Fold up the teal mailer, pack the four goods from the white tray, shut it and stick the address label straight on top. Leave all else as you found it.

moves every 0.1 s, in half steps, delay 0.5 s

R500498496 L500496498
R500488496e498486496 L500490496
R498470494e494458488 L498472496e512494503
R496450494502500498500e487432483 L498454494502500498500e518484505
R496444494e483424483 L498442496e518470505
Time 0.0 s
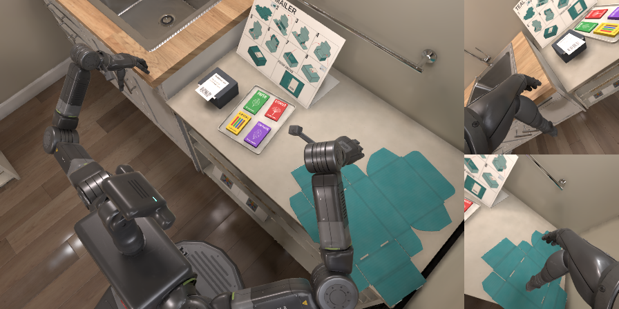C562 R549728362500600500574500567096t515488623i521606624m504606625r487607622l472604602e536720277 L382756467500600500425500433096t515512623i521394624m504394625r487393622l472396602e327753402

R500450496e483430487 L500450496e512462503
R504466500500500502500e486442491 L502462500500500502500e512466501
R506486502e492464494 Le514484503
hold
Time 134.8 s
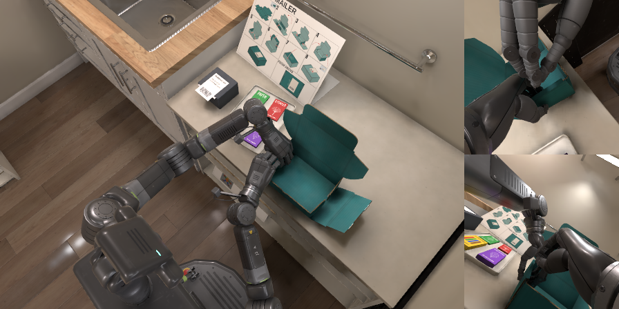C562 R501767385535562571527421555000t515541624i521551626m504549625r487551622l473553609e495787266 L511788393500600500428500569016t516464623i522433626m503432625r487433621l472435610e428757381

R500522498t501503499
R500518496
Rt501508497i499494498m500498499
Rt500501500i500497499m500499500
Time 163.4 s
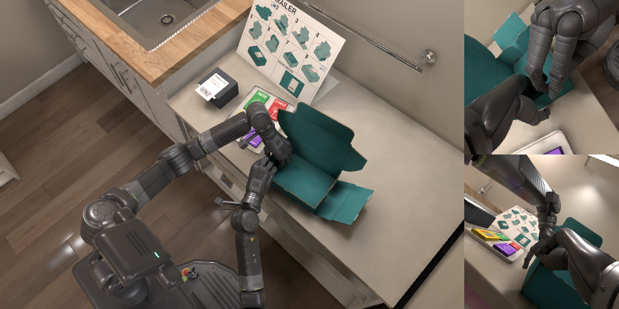C562 R499778385529559575521419556000t513552621i522554627m504557627r488547622l472549609e487792260 L509791395489599508423486563026t515474624i521433625m504432625r487432621l473430609e429756381

R504446490496502502500t499470498i499512498m500512499r502509498l501510498
R529452467481514513500t499478497r501504499l501506499
R555464438463526526500t499497499e557468522
R573474419451532532500t500506501e587448522
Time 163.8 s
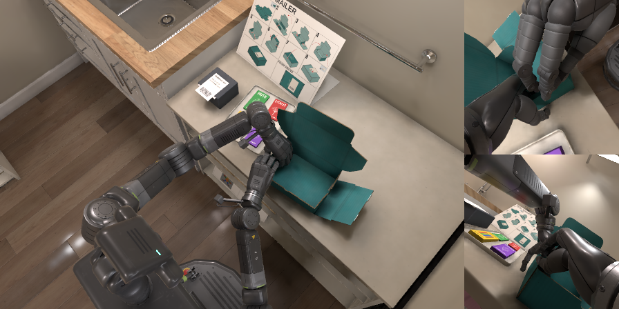C562 R500773386529561574522421557023t516532625i522570627m504570627r486573624l470573611e490790262 L510792395489599508423486563026t515474624i521433625m504432625r487432621l473430609e429756381

R573478421451530530500t500508502e603434522
R552484446467520519500t500505501e573446517
R523492475484510509500e532474509
hold
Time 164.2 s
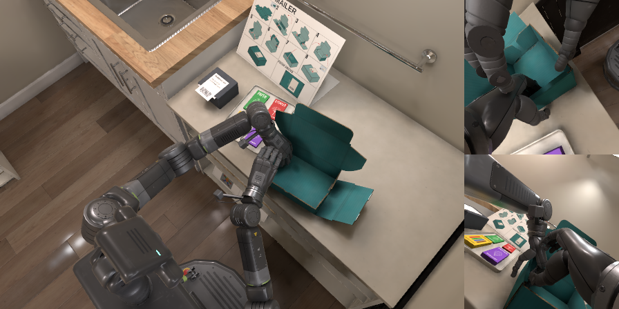C562 R503766382529568567529427561064t515503623i521582626m504582626r488582622l472583609e494788265 L509792395489599508423486563026t515474624i521433625m504432625r487432621l473430609e429756381

R498498498
hold
L498496496498498496500t500496500i500505500m500505500r500505500l500505500
L496490494494494490500
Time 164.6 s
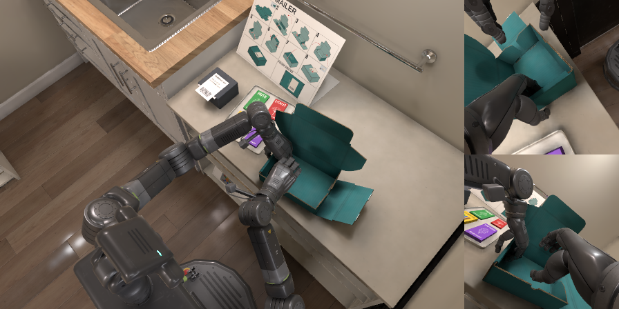C562 R514763369525587543550451571056t515511624i521582625m504582626r487582621l472584609e510778268 L510792395489599508423486563026t515474624i521433625m504432625r487432621l473430609e429756381

L494486492491490486500t500496500i500506500m500505500r500505500l500505500
L492486490489488484500t500497500i500506500m500505500r500505500l500505500
L494488492489490486500t500497500i500506500m500505500r500505500l500505500
L496492494494494492500t500497501i500506500m500505500r500505500l500505500
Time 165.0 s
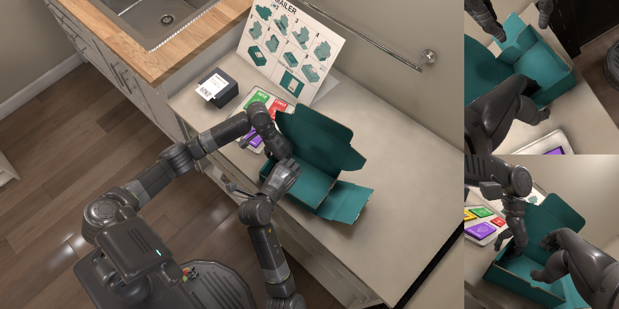C562 R514763368525587542551451571055t515512624i521582625m504582626r487582621l472584609e510777268 L510792395490599508423487562024t515473624i521434626m504434625r487433621l472431609e428757381

Lt500496501i500506500m500506500r500505500l500505500
Lt500495500i500507500m500506500r500505500l500505500
L500500498t500497499i500503499m500501499r500506500l500506500
Lt501490497i500505498m500501499r501502499l500506500
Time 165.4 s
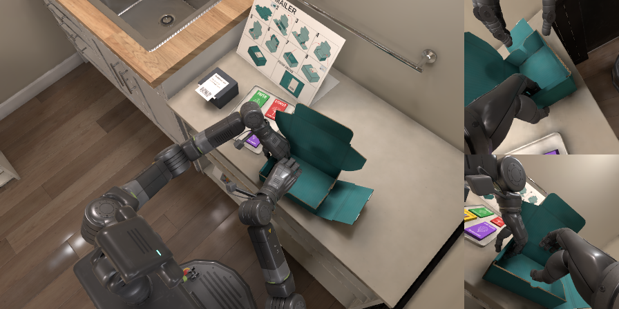C562 R514763368525587542551451571055t515512624i521582625m504582626r487582621l472584609e510777268 L509790394498600502419497558014t515469624i521441626m504440626r487439621l472437609e424759381

Lt502482494i499507497m500503498r501503499
Lt502476491i499510495m500505497r501503499l501502499
Lr500502499l501502499
Li499512495m500505498r500502499
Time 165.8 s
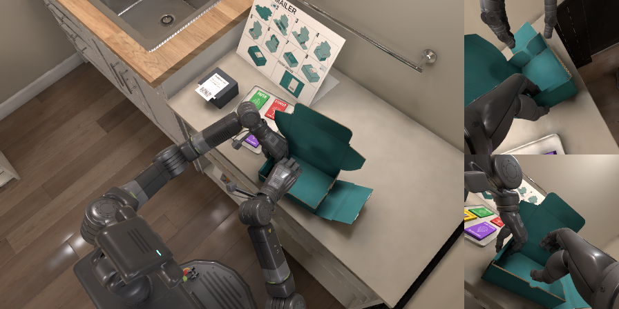C562 R514763368525587542551451571055t515512624i521582625m504582626r487582621l472584609e510777268 L509789393500600500418500557006t515467625i521446626m504445626r487445622l472444609e422761381

Li499513495l501500500
L500498496t501479492l501500500
L498496494
hold
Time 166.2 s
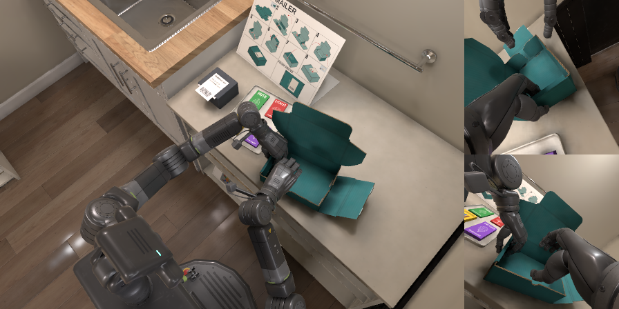C562 R514763368525587542551451571055t515512624i521582625m504582626r487582621l472584609e510777268 L509789393500600500418500557004t516465624i521446625m504446625r488447622l472448609e423761381

hold
hold
L500498498500502500500
L502498500500506500500
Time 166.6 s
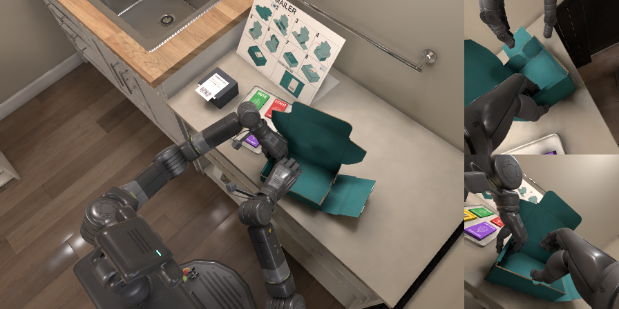C562 R514763368525587542551451571055t515512624i521582625m504582626r487582621l472584609e510777268 L509789393500600500418500557004t516465624i521446626m504446625r487447621l473447609e423761381

L502498502500512500500
L502498504500516500500
L502498506500520500500
L504498506500518500500
L504498506502516500500t499480493r500501499
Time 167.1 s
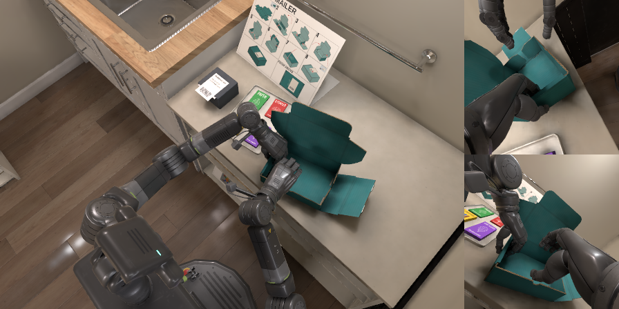C562 R514763368525587542551451571055t515512624i521582625m504582626r487582621l472584609e510777268 L508789393500600500419500558004t516465624i521446626m504446625r487447621l473448609e423761381

L502498502502510500500
L500498500500506500500
hold
hold
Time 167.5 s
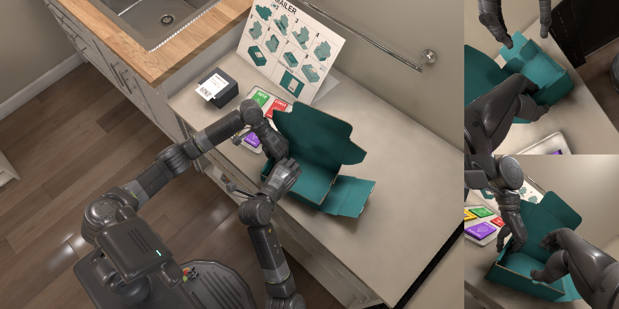C562 R514763368525587542551451571055t515512624i521582625m504582626r487582621l472584609e510777268 L509789395500600500426500567004t516465624i521445626m504447625r488448621l473448609e426758381

hold
R498498496 L500498496
R498498492 L498498492 B502501500
R497498488 L497498488 B504502500
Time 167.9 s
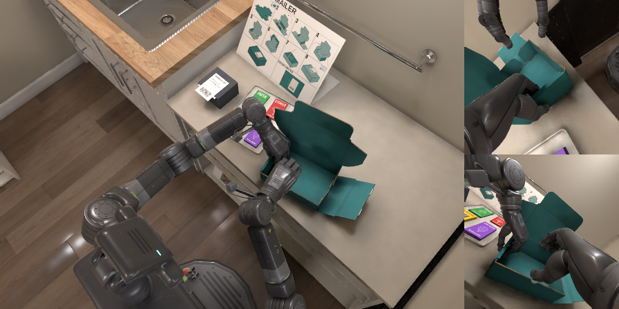C562 R514763368525587542551451571055t515512624i521582625m504582626r487582621l472584609e510777268 L509789395500600500429500570004t516465625i521445626m504447625r488448620l473448609e428757381

R497498484 L495498484t498480492m501504498 B506504500
R495498480 L495500480 B508505501
R491498474 L491498474 B510506501
R491498470 L491498472 B512506501
R491500468 L491498468 B512507501
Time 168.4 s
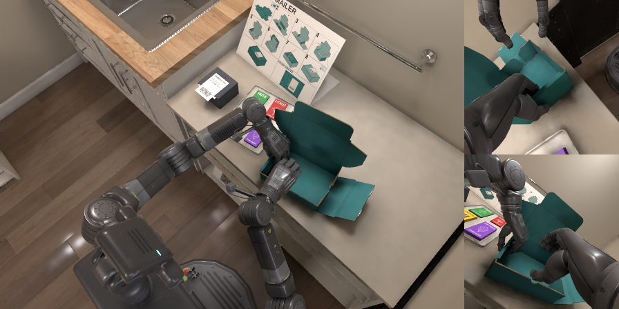C562 R514763368525587542551451571055t515512624i521582625m504582626r487582621l472584609e511778268 L509789395500600500429500570004t516465625i521445626m504447625r487448620l473448609e428757382

R491498466 L491498466 B513508501
R488498464 L490498462 B514508501
R488498464 L488498464500502500500 B514508500
R490500464 L490498464 B514508501
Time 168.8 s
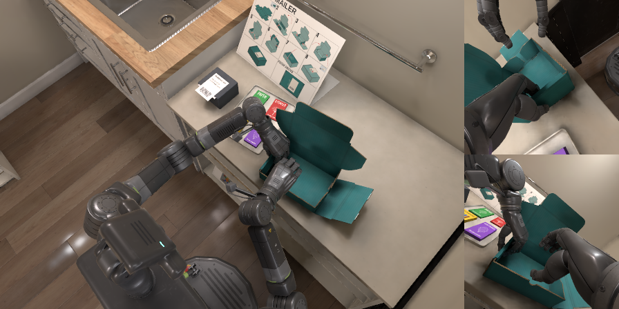C562 R514763368525587542551451571055t515512624i521582625m504582626r487582621l472584609e512779270 L509789395500600500429500570004t516465624i521445626m504446625r487448620l473448609e427759385

R490498464 L490498464 B513508501
R491496466 L491498466t497480493 B513507501
R491498468e505502484 L491498470 B512507500
R493498472 L493498472 B510506500
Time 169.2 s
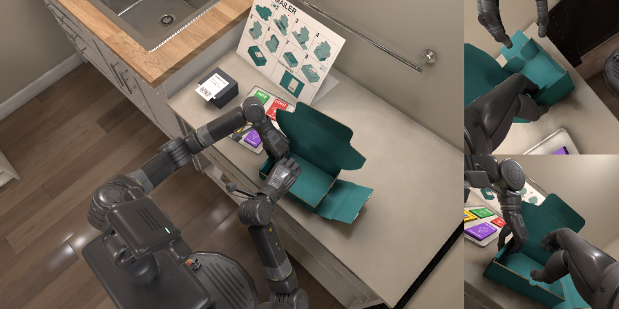C562 R514763369525587542551451571055t515512624i521582625m504582626r487582621l472584609e514781273 L509789395500600500429500570004t516465624i521445626m504446625r487448621l473448609e425763391

R495498478 L495498478 B508505501
R495496482 L495498480 B506503501
R495498486500502500500 L495498486 B505502500
R498498490 L498498490
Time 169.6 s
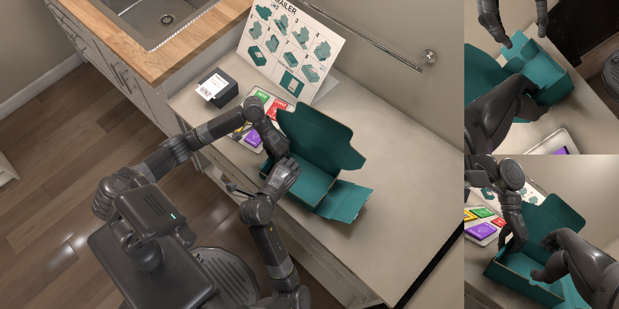C562 R514763369525587542551451571055t515512624i521582625m504582626r487582621l472584609e515782274 L509789395500600500429500570004t515465624i521445626m504446625r487448621l473448609e425765395

hold
hold
R539492474491504518500 Lt498486495i499510496m500503498
R576488453481506535500 Lt499496499i500503499m500501500r500501500
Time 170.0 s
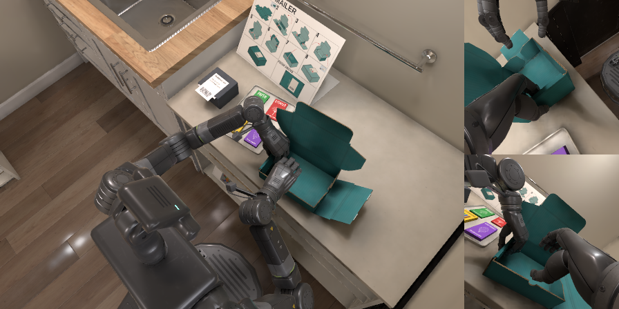C562 R514763369525587542550451571055t515512624i521582625m504582626r487582621l472584609e517783276 L509789395500600500429500570004t515465625i521445626m504446625r487447621l473448609e425767398

R603484436478508545500 Lt500501500i500499500m500499500r500499500l500499500
R601486432480506543500 L500492498t500501500i500499500m500499500r500498500l500498500
R599490428486502537500 L500466498t500501500i500498500m500498500r500497500l500497500
R597492426493498528500 L498434500t500502500i500498500m500497500r500497500l500497500
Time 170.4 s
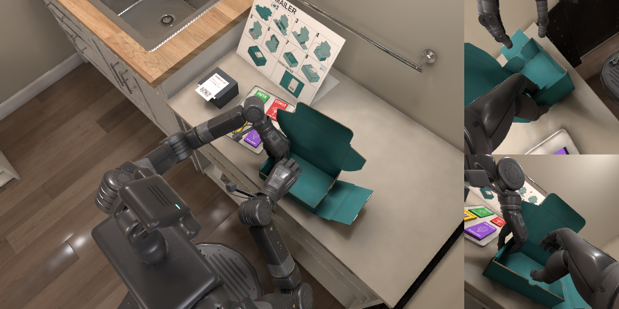C562 R514763368525588541551452571055t515512624i521582625m504582626r487582621l472584609e517783276 L509789395500600500429500570004t515465625i521445626m504446625r487447621l473448609e425767398

R595498424503490518500 L500412500t500505499i500492499m500493500r500493500l500494500
R593504424512486509500 L504416494502498500500t500509499i500488499m500488500r500490500l499486500
R593512424522482499500 L531444479506490498500t500513500i500485500m500486500r500486501l500485501
R589518424528480491500 L558480460512482494500t500512500i500487500m500486500r500488501l500484500
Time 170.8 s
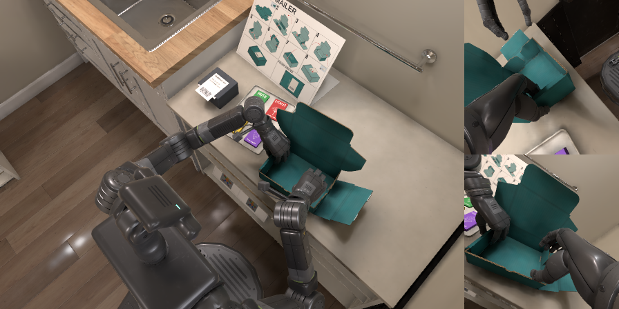C562 R532761356500596529565478573055t515512624i521582625m504582626r487582621l472584609e524780273 L509789395500600500429500570008t516467625i521443626m504445625r487446621l473446609e425767398

R587528426531476481500 L566522447514474493500t500507500r500488501l500488500
R583542430535474473500 L556552446516468495500r500493500
R574560443537472464500e437530435 L546572452514464497500
R562576457538472458500e432536463 L540576462514466499500
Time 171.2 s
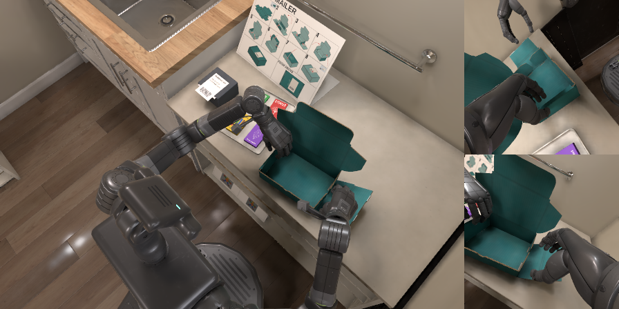C562 R550762342487594531561483577055t515512624i521582625m504582626r487582621l472584609e528778259 L510774395500600501428500570025t516474624i521433625m504435625r487437621l472435609e428762401

R539590480538472454500e432540495 L527564477508476500500
R520598497538472452500e437540519 L510550492
R502578508528478461500e453530530 L500538500
R498540508515488477500e477516521 L496536500
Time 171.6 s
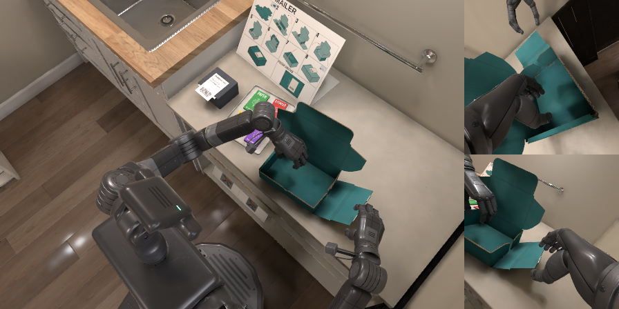C562 R568769327495586551541455579055t515512624i521582625m504582626r487582621l472584609e519782236 L523781385502599511415495553045t515483624i521423625m504423625r487423622l472421610e434766395

Re494504506 L496526500
R498500500 L496522500
Li501498501
R498500502500500500500 Li501497501
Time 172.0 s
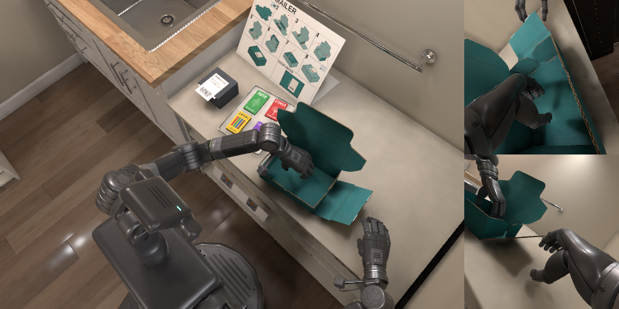C562 R575786326506571570512430570055t515512624i521582625m504582626r487582621l472584609e508790238 L527792382500599515410494543045t515483624i521423625m504423625r487423621l472421610e434770391

hold
Li501495502
hold
Li502494502
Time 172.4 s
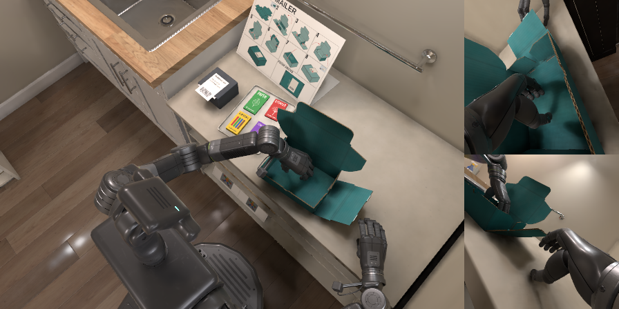C562 R574787326508569572508428569055t515512624i521582625m504582626r487582621l472584609e507790239 L527793381503599514410496544044t515483624i520426624m504423625r487423621l472421610e434771390

R500498504 Li502493501
R500496506 Li502493501
Li502492501
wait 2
R485496513 Li502492501
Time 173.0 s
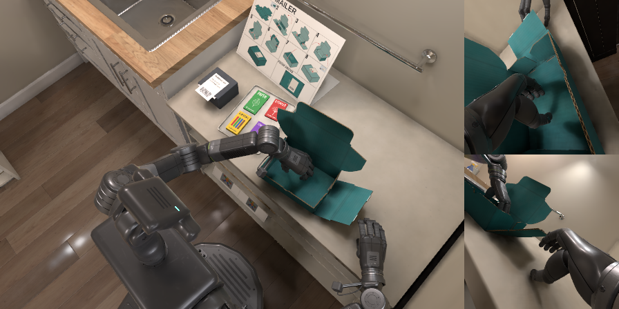C562 R574787326508569572508428569055t515512624i521582625m504582626r487582621l472584609e507790239 L527792381503599514410497543044t515484624i521426625m504423625r487423621l472421610e433771390

R471494525 Li501491501
R459492534
R457490536502496500500 Li501490502
R454484540510474502500
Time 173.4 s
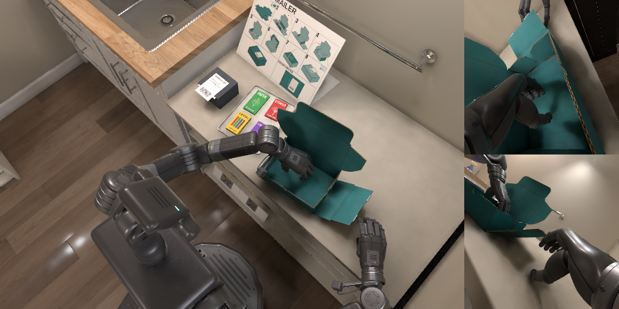C562 R574787327508569572508428569055t515512624i521582625m504582626r487582621l472584609e507790239 L527792382503599514410497543044t515484624i521425625m504423625r487423621l472421610e433771390

R452478548522448503500
R450472554530432505500 Li502490501
R452470554530432505500 Li502490501
R460468554520448503500 Li502489500
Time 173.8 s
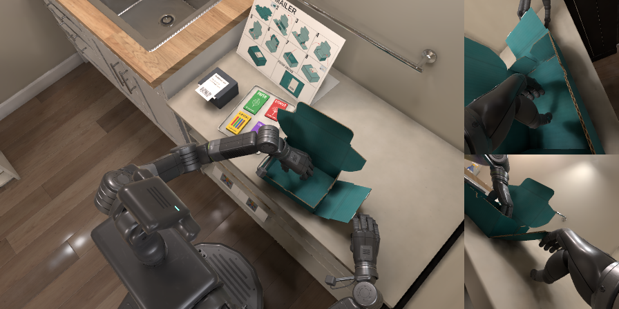C562 R569786331508569572508428569055t515512624i521582625m504582626r487582621l472584609e505791240 L527792382503599514410497543044t515484624i521425625m504423625r487423621l472421610e433771390

R470466555510466502500
R476466557502480500500 Li502488500
R478470555498484498500 Li501488501
R482478545488484493500i500501500
